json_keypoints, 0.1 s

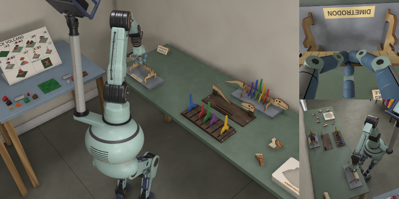R 432 100 101, 11 -5 -99, 83 55 6, 2, tips 0 -8 146, 6 2 146, -11 6 147. Base. Camera -1156 -811 1282, 68 37 -64, 44 -90 -5
{"arm": {"points": [419.2, 106.6, 219.7, 422.9, 94.1, 99.9, 441.3, 106.3, 101.2], "thumb": [0.0, -8.2, 145.7], "index": [6.4, 2.3, 145.6], "middle": [-10.8, 5.8, 146.9]}, "base": [0.0, 0.0, 0.000]}

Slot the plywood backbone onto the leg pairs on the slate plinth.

{"arm": {"points": [419.7, 108.6, 216.7, 423.7, 96.0, 97.0, 440.3, 107.1, 98.1], "thumb": [-1.0, -1.3, 141.9], "index": [-4.4, -0.7, 139.7], "middle": [1.4, -2.7, 139.0]}, "base": [-0.1, 0.1, 0.000]}
